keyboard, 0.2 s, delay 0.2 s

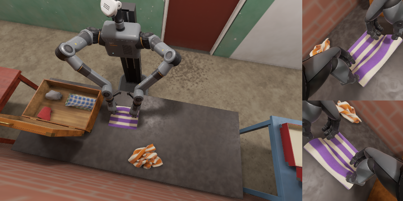R -267 1147 416, 3 97 26, 8 25 -96, 36, tips 17 20 124, 26 73 125, 6 74 125, -15 73 121. L -112 1145 393, 4 97 25, 37 -25 90, 36, tips 17 -20 123, 26 -73 124, 6 -73 125, -15 -73 121. Base. Camera 1999, 2 92 39, 100 -3 0

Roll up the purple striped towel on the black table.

R> d1 f1 w9 k6 j1 L> d1 f1 w9 k6 j1
